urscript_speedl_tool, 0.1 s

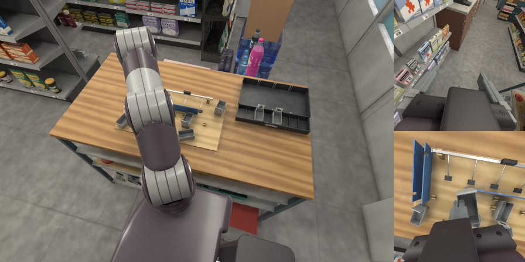R -200 718 637, -4 96 26, 99 1 11, 2. L -489 528 -365, -87 50 4, 5 0 100, 94. Base. Head -75 58. Camera 1711, 0 85 53, 100 0 0

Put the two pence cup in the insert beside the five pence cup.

speedl(in_tool([-0.022, 0.242, -0.007, -0.04, -0.03, 0.16]), a=5) # right
rq_move(255) # right
speedl(in_tool([0.000, 0.004, -0.005, 0.00, 0.00, 0.00]), a=5) # left
rq_move(0) # left
set_base([0.000, 0.000, 0.00])
set_head([0.00, 0.00])
